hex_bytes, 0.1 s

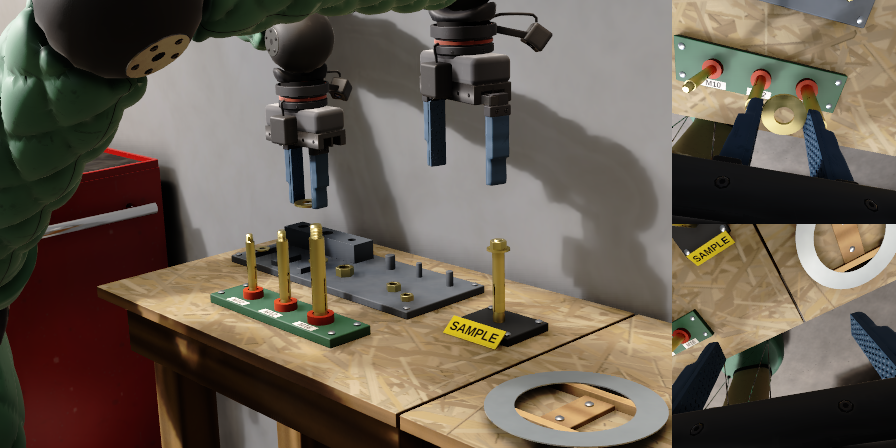R 129 257 1199, 0 100 0, 44 0 -90, 110. L -53 345 1449, 0 100 0, 65 0 -76, 37. Camera 506, -1 26 97, 100 5 0

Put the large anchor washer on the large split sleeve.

7FF8048018008008000007B488880F800800800C1A
